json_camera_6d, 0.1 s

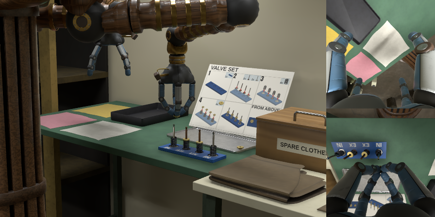R 51 10 1957, 0 98 20, -6 -20 98, 8, tips 0 -14 176, 16 -1 176, 0 13 175, -14 -1 176. L -229 -166 2248, 0 98 20, 75 13 -65, 195, tips 0 110 179, 110 0 179, 0 -110 179, -110 0 179. Base. Camera 1377, 0 -98 -20
{"right": {"position": [0.051, 0.010, 1.957], "rotation": [-0.998, 0.013, -0.062, -0.063, -0.198, 0.978], "gripper": 0.008, "thumb": [0.000, -0.014, 0.176], "index": [0.016, -0.001, 0.176], "middle": [0.000, 0.013, 0.175], "ring": [-0.014, -0.001, 0.176]}, "left": {"position": [-0.229, -0.166, 2.248], "rotation": [0.660, -0.146, 0.737, 0.752, 0.130, -0.647], "gripper": 0.195, "thumb": [0.000, 0.110, 0.179], "index": [0.110, 0.000, 0.179], "middle": [0.000, -0.110, 0.179], "ring": [-0.110, 0.000, 0.179]}, "base": [0.000, 0.000, 0.000]}

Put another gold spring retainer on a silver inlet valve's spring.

{"right": {"position": [0.043, 0.016, 1.940], "rotation": [-0.998, 0.009, -0.063, -0.064, -0.192, 0.979], "gripper": 0.006, "thumb": [0.000, -0.014, 0.176], "index": [0.012, 0.000, 0.174], "middle": [0.000, 0.012, 0.174], "ring": [-0.011, 0.000, 0.175]}, "left": {"position": [-0.229, -0.166, 2.248], "rotation": [0.660, -0.146, 0.737, 0.752, 0.130, -0.647], "gripper": 0.195, "thumb": [0.000, 0.110, 0.179], "index": [0.110, 0.000, 0.179], "middle": [0.000, -0.110, 0.179], "ring": [-0.110, 0.000, 0.179]}, "base": [0.000, 0.000, 0.000]}
